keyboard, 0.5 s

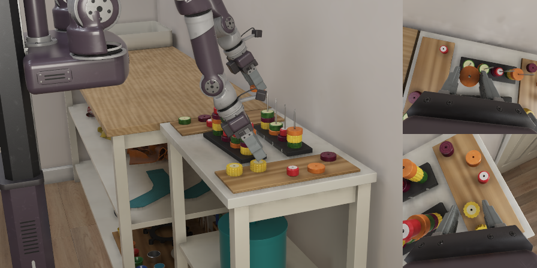R 128 576 1509, 50 86 3, 5 0 -100, 56. L 154 479 1820, 48 86 16, 32 0 -95, 45. Base. Camera 638, -1 33 94, 100 4 0

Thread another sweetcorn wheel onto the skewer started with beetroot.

R> d1 f31 w1 L> d30 f7 w11 x2
